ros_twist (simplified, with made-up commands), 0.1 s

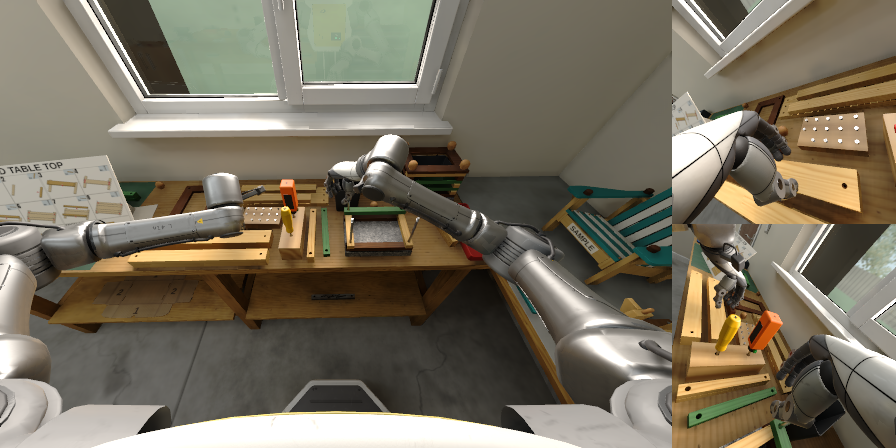R 655 -7 201, 9 9 -99, 67 73 13, 30, tips 15 28 134, 25 74 135, 6 74 135, -12 74 131. L 624 318 123, 0 0 -100, -77 -63 0, 35, tips 14 -25 134, 25 -76 135, 7 -76 135, -11 -77 132. Base. Head 0 49. Camera 134 1 670, 66 0 -75, 0 -100 0

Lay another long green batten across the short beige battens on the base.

right_twist: {linear: {x: -0.037, y: 0.051, z: -0.155}, angular: {x: 0.07, y: -0.03, z: 1.14}}
right_gripper: {position: 0.030}
right_thumb: {thumb_x: 0.000, thumb_y: 0.000, thumb_z: 0.000}
right_index: {index_x: 0.000, index_y: 0.000, index_z: 0.000}
right_middle: {middle_x: 0.000, middle_y: 0.000, middle_z: 0.000}
right_ring: {ring_x: 0.000, ring_y: 0.000, ring_z: 0.000}
left_twist: {linear: {x: 0.000, y: 0.000, z: 0.000}, angular: {x: 0.00, y: 0.00, z: 0.00}}
left_gripper: {position: 0.035}
left_thumb: {thumb_x: 0.000, thumb_y: 0.000, thumb_z: 0.000}
left_index: {index_x: 0.000, index_y: 0.000, index_z: 0.000}
left_middle: {middle_x: 0.000, middle_y: 0.000, middle_z: 0.000}
left_ring: {ring_x: 0.000, ring_y: 0.000, ring_z: 0.000}
cmd_vel: {linear: {x: 0.000, y: 0.000}, angular: {z: 0.00}}
head: {pan: 0.00, tilt: 0.00}
